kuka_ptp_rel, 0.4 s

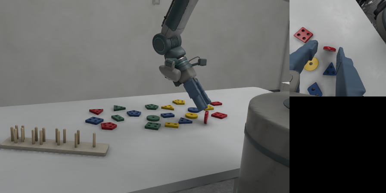R joints 1 62 82 -22 69 -31, 543 -95 66, -49 -33 -81, -66 74 9, 56. Torso joints 215. Camera -332 578 383, 86 -44 -26, -45 -89 5

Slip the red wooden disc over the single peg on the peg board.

PTP_REL {A1 -0.20, A2 3.80, A3 -1.87, A4 -0.18, A5 -1.75, A6 0.90}
